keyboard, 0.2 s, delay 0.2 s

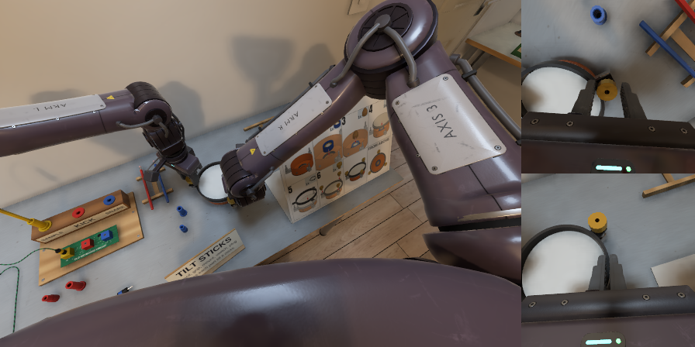R -66 559 351, -18 73 66, 96 0 26, 4. L -223 554 330, 0 100 0, -88 0 48, 36. Base. Camera 1426, 0 85 53, 100 0 0

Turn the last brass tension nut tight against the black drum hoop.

R> x4 L> q17
